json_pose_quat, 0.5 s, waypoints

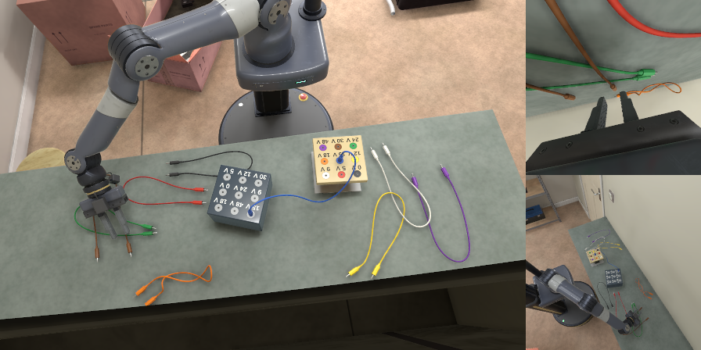R 573 -479 41, 79 23 -57, -28 96 -1, 26. Base. Camera 811 -22 968, -36 -4 -93, 9 99 -8
{"arm": {"position": [0.573, -0.479, 0.041], "rotation": [0.458, -0.127, 0.877, 0.063], "gripper": 0.026}, "base": [0.000, 0.000, 0.000]}

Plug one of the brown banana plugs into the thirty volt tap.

{"arm": {"position": [0.604, -0.468, 0.023]}, "base": [0.000, 0.000, 0.001]}
